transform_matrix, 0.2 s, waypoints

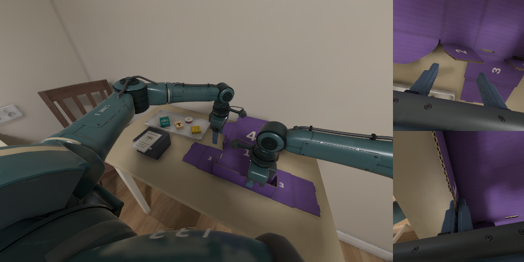R 400 -7 42, -3 0 -100, 100 5 -3, 3. L 550 171 61, 0 -1 -100, -100 -4 0, 70. Base. Camera 104 41 467, 68 37 -64, 48 -88 0
right matrix: -0.051 0.998 -0.034 0.400 0.999 0.051 0.000 -0.007 0.001 -0.034 -0.999 0.042; gripper: 0.003
left matrix: 0.040 -0.999 -0.001 0.550 -0.999 -0.040 -0.011 0.171 0.011 0.001 -1.000 0.061; gripper: 0.070
base: 0.000 0.000 0.000

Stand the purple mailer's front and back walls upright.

right matrix: -0.050 0.998 -0.040 0.398 0.999 0.050 0.005 -0.007 0.007 -0.039 -0.999 0.042; gripper: 0.002
left matrix: 0.042 -0.999 -0.001 0.553 -0.999 -0.042 -0.011 0.155 0.011 0.001 -1.000 0.050; gripper: 0.087
